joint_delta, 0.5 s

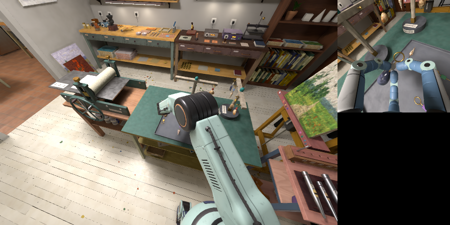R joints -38 59 79 -81 63 -84, 633 226 150, 67 -57 -48, -69 -24 -68, 14, tips 0 -15 133, 12 8 132, -13 8 133. Torso joints 320. Base. Camera 43 229 767, 62 16 -77, 24 -97 0

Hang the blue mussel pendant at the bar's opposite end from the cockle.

R492539477330522433486t500513491i486492490m515492488 B500500500
